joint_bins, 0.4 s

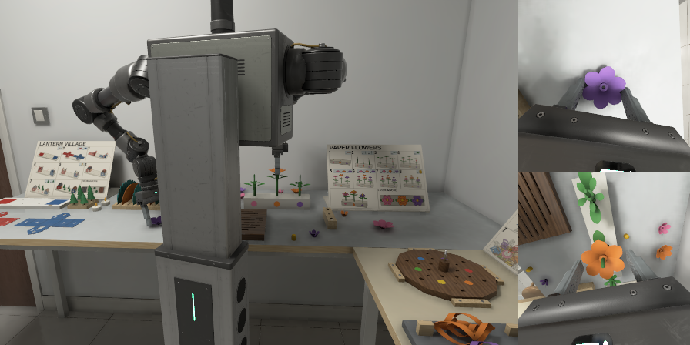R joints 94 1 -115 90 -65 4 74, 494 -32 172, -1 -1 -100, 97 26 -1, 78. L joints 52 73 -123 128 -25 -34 14, 163 359 21, -6 -20 -98, -97 26 0, 66. Torso joints 854. Base. Camera -741 -369 474, 92 32 -24, 32 -95 -1

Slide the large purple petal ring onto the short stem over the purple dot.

131 129 130 130 126 130 129 184 131 130 129 133 123 126 131 149 128 128 128 128
